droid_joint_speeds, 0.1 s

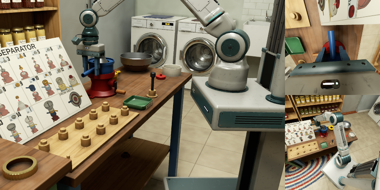R joints 28 42 20 90 -18 52 -64, 589 -146 118, -1 -1 -100, 89 -46 0, 44. Torso joints 437. Base. Camera 452 1053 451, -7 -94 -34, -100 6 3

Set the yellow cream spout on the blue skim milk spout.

[0.02, -0.09, 0.03, -0.01, 0.03, 0.09, -0.02, 0.60, 0.001, 0.000, 0.000, 0.00]
